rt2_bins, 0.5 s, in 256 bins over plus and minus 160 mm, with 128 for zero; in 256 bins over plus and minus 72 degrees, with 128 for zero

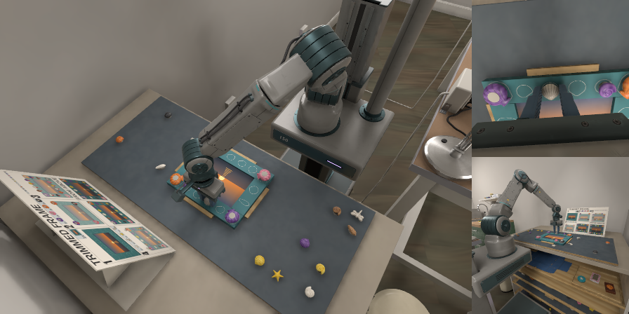R 542 -117 44, 1 1 -100, 1 -100 -1, 28. Base. Camera 817 228 864, -45 -37 -82, -59 81 -4

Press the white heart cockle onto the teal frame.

0 128 128 128 128 128 128 155 128 128 128
